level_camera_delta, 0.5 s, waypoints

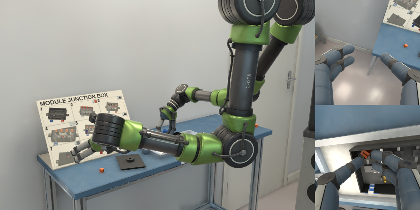R 36 531 1516, -19 98 -5, 82 19 55, 14, tips 0 -16 145, 12 14 146, -12 15 146. L -221 381 925, -64 58 50, 62 0 79, 45, tips 0 32 146, 12 -31 147, -12 -31 147. Base. Camera 1434, 0 24 97, 100 0 0

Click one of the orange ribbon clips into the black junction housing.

R500507499505491500501t500500500i500501500m500500500 L500500500500500500500t500500499i500499500m500499500
